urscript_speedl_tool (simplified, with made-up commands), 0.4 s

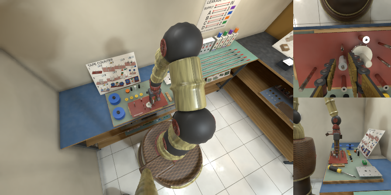R 60 854 447, 0 100 0, -93 0 -38, 27. Camera 1728, 0 87 49, 100 0 0

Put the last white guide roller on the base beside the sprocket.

speedl(in_tool([-0.004, 0.002, -0.053, 0.00, 0.00, 0.00]), a=5)
rq_move(203)
